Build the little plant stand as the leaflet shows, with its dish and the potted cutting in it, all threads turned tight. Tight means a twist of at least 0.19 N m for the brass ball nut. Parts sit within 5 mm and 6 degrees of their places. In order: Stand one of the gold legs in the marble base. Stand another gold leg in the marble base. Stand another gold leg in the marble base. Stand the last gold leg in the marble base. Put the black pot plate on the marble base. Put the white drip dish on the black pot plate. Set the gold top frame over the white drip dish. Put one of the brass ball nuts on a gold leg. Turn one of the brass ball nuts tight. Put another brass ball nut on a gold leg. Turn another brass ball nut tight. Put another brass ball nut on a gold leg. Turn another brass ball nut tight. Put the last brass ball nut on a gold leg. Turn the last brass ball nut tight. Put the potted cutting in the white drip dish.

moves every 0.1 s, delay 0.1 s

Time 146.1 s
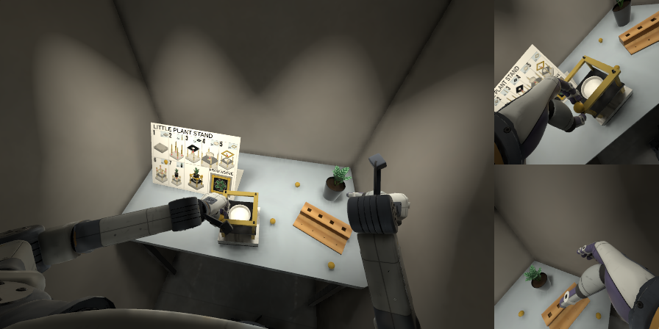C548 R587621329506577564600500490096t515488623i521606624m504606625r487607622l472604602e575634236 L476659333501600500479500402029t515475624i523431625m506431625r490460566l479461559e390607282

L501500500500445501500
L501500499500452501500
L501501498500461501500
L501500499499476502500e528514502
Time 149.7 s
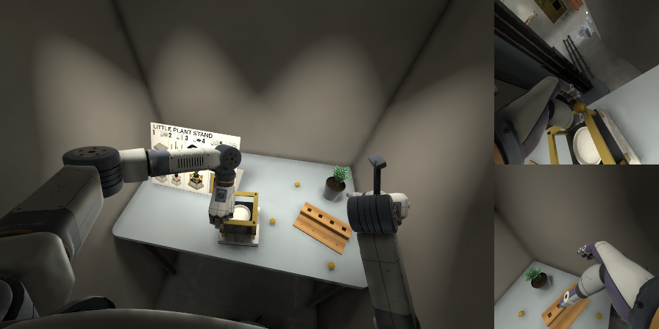C548 R586621329506577564600500490096t515488623i521606624m504606625r487607622l472604602e574634235 L476659332501600499527500596017t515469624i524438625m506438625r490457556l478458551e417584321

L500500500501556501500t500489497i499506498
L501500499501550501500t500491497i499505498m500505498e521483511
L500499500501541501500t499492498i499505499m500504499e516478511
L500499500500527501500t499493498i499504499
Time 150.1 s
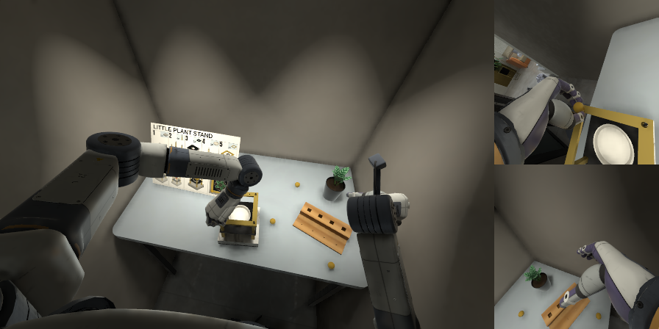C548 R587621329506576564600500490096t515488623i521606624m504606625r487607622l472604602e575634236 L476659333500600500586500551017t515470624i524437625m506438625r490457556l478458551e428579326

L500499500500511500500t499492498
hold
Lt499493498m500503499
L500500500500500500500t499494499i500503499
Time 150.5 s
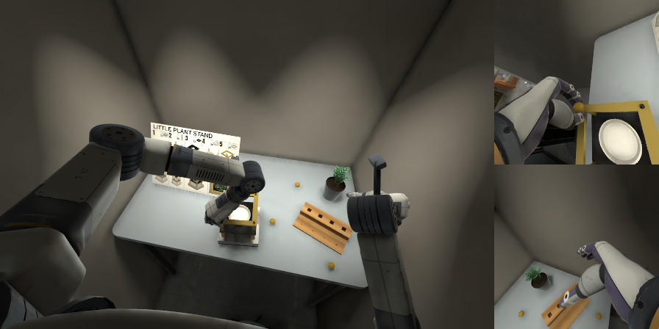C548 R587621329506577564600500490096t515488623i521606624m504606625r487607622l472604602e575634235 L476659333500600500593500536018t515470624i523437625m506438625r490457556l478458551e430575327

L501500500500498500500t500497499i500502499m500501499
L501499500500494500500t501500500i500499500m500499500
L500500500500485500500t500502500i500497500m500498500
L499500500500473500500t500504500i500496500m500496500
